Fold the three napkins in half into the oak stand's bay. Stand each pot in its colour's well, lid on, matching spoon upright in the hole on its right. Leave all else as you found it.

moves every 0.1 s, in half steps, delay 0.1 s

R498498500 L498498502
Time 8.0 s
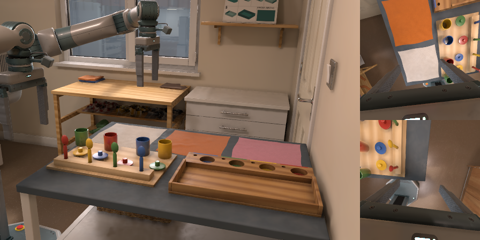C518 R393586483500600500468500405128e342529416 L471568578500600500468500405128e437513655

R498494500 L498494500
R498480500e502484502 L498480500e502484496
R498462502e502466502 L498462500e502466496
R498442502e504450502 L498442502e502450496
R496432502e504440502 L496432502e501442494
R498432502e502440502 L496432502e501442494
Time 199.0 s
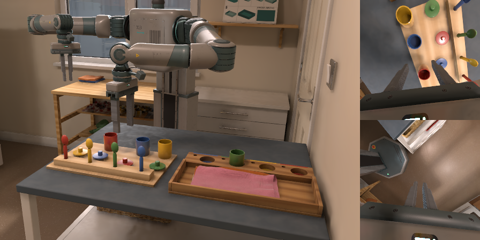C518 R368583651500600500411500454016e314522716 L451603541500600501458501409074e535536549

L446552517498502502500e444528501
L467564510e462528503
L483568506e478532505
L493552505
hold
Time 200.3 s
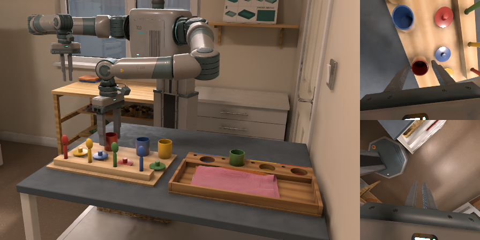C518 R368583651500600499411500454016e314522716 L439617544500600500456500410074e525543549

hold
L504498500
hold
hold
hold
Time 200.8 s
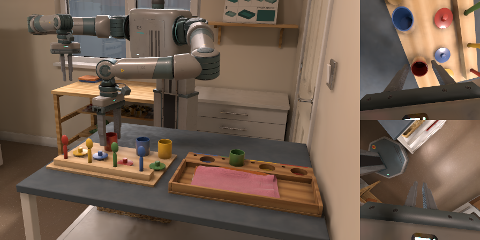C518 R368583651500600499411500454016e314522716 L440617544500600500456500410074e525543549

L502500502500500500496
hold
L502500502500500500496
L500498502
L500498502500500500496
hold
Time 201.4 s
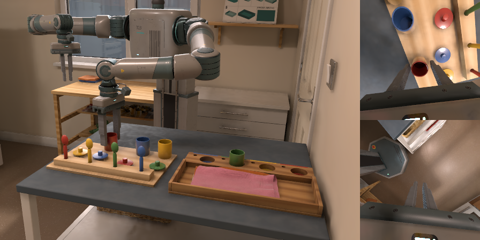C518 R368583651500600499411500454016e314522716 L440617544500600500456500410062e525543549

L502498502500500500496
hold
L502498502500500500496
hold
L502498502500500500496
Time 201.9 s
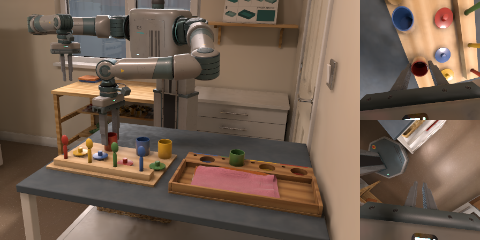C518 R368583651500600499411500454016e314522716 L440617544500600500456500410054e525543549

hold
L502498500500500500496
hold
L502498500500500500496
hold
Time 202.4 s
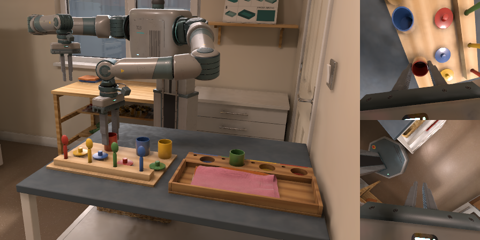C518 R368583651500600499411500454016e314522716 L440617544500600500456500410049e525543549

hold
hold
hold
L500498504
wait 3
L502474502
L504448502
L510426499
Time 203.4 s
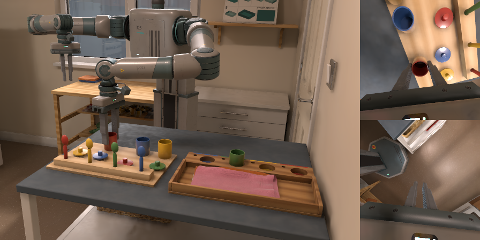C518 R368583651500600500411500454016e314522716 L440616544500600500456500410049e525543549

L520420498
L537420494500498500500
L557422487500496500500
L575434483500494500500e567464502
L586450480500492500500e579468507
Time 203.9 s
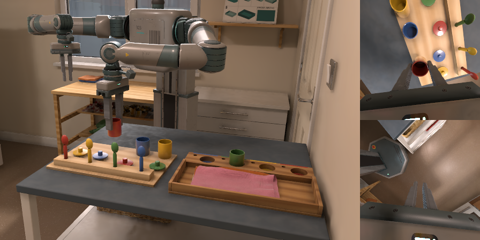C518 R368583651500600499411500454016e314522716 L447600542500600500458500409049e532535548

L594468479500492500500
L598480476500492500500
L604488476500492500500
L608492475502490498500
L614492472502490498500
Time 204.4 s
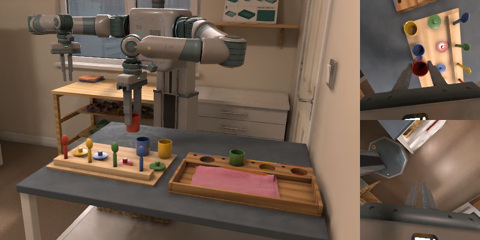C518 R368583651500600499411500454016e314522716 L464596538499600500462499407049e546532551

L619492472500490498500
L623494469500490500500
L627494467500490500500
L631496466500492500500
L631496466500492498500
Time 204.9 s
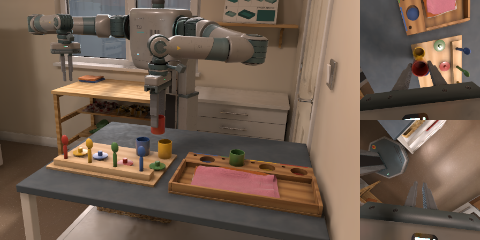C518 R368583651500600499411500454016e314522716 L489595531499600500469500405049e570530559

L631496466500492498500e589482550
L631496466
L629498466500494500500
L629498466
L629498466
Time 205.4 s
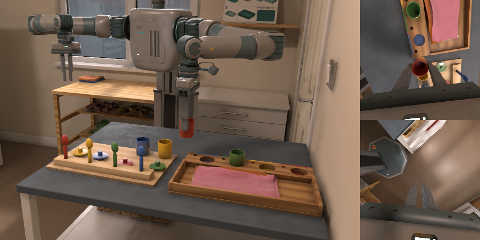C518 R368583651500600500411500454016e314522716 L514595524500600501473501404049e587527570

L627498465498496498500
L627498465
L625500465
L625500465500498500500
L623500467500498500500
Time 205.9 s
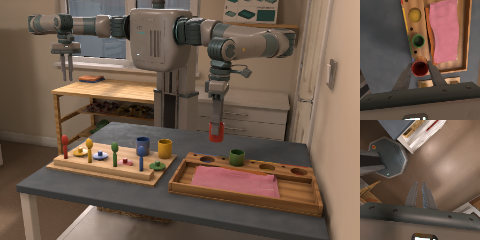C518 R368583651500600499411500454016e314522716 L539595517500600500475500403049e597525579

L621500467
L619500468
L617500468498498498500
L615500468
L613502470
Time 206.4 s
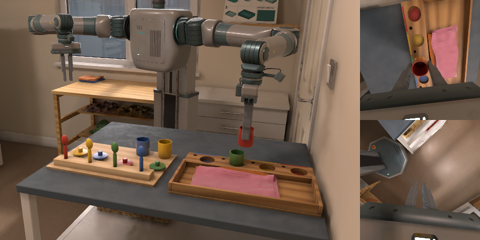C518 R368583651500600500411500454016e314522716 L562596510499600500476500403049e603524585

L611504471
L610510473
L608514473
L602518474
L596522476
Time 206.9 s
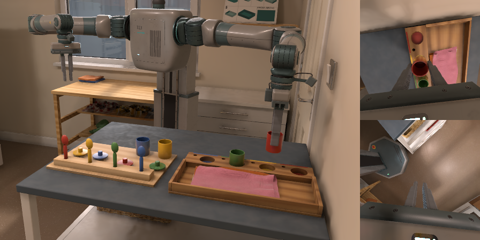C518 R368583651500600500411500454016e314522716 L583599504499600500476500403049e604524586

L584526480
L575532483
L563542486
L553548490
L536538494
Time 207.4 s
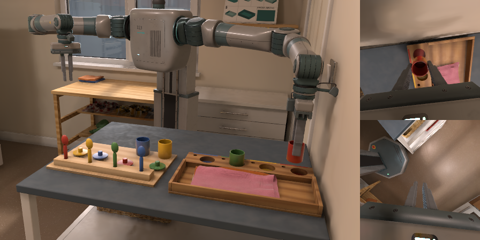C518 R368583651500600500411500454016e314522716 L598606500500600500476500403049e602526584

L518522498
hold
hold
hold
hold
hold
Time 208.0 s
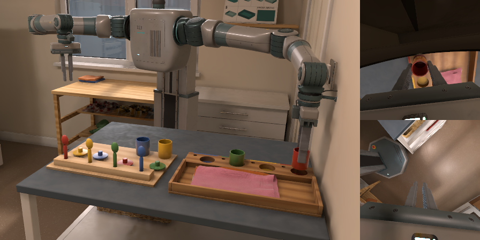C518 R368583651500600500411500454016e314522716 L600609499500600500476500403049e602526583

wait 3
L497500504
L498506504
L498512504
L498516504
L498520504
L500522504
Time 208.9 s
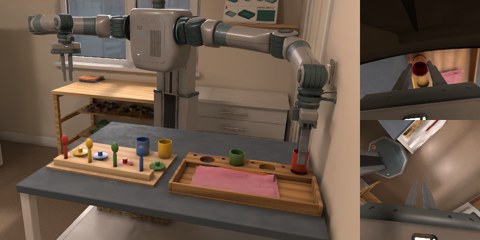C518 R368583651500600500411500454016e314522716 L600612499500600500476500403049e601527583

L500522504
L500522502
L498520504e493504489
L498516502e493498489
Le493498491
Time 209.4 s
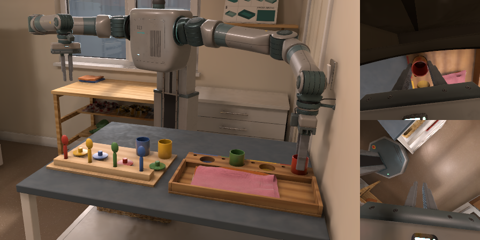C518 R368583651500600500411500454016e314522716 L600616500500600500476500403049e600528582

hold
hold
L498496504500500502500
hold
hold
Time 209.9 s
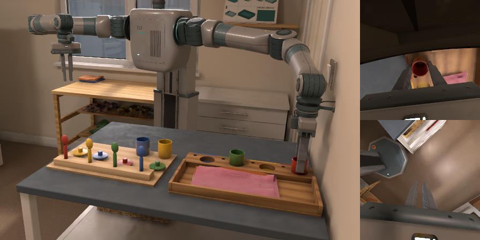C518 R368583651500600500411500454016e314522716 L600617499500600500476500403049e600528582

hold
L498496504500500500525
hold
hold
L500498502
